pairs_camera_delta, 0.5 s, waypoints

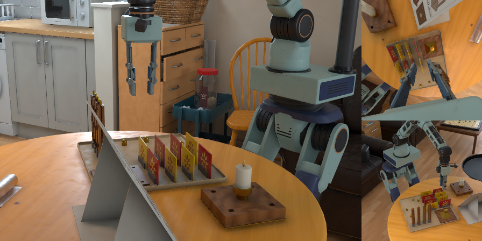R -103 -90 1257, -2 96 29, -95 7 -31, 36. Base. Camera 535, 2 -96 -29

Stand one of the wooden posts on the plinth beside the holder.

position x=-112 y=-21 z=+81 rotation rx=+0.1 ry=+0.0 rz=+0.2 | base forward=+0 left=+0 turn_left=+0.0
